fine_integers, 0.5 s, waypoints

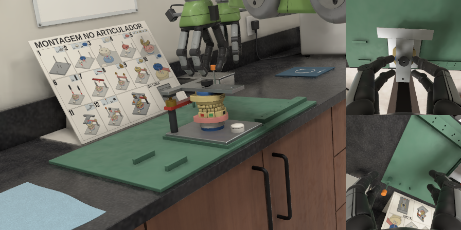R 592 -238 145, 1 0 -100, -53 85 0, 110, tips 19 -62 147, 18 64 147, -18 64 147, -18 -64 147. L 465 33 164, 0 0 -100, 3 -100 0, 37, tips 18 27 147, 18 -27 146, -18 -26 146, -18 27 146. Base. Camera -194 808 327, 69 -68 -25, -72 -68 -13
59169,-23824,14523,-8553,30141,7,10991,1873,-6219,14663,1842,6372,14707,-1842,6445,14727,-1842,-6382,14706,46467,3254,16448,-31397,-497,-73,3718,1803,2652,14671,1842,-2666,14631,-1842,-2638,14628,-1842,2671,14638,0,0,0

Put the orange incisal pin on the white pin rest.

60828,-24012,14721,-8415,29631,211,7986,1870,-5073,14677,1842,4252,14670,-1842,4450,14692,-1842,-4211,14669,47854,9067,17550,-30656,-6714,30,3731,1843,2660,14601,1842,-2673,14646,-1842,-2704,14629,-1842,2682,14632,1,-5,-2
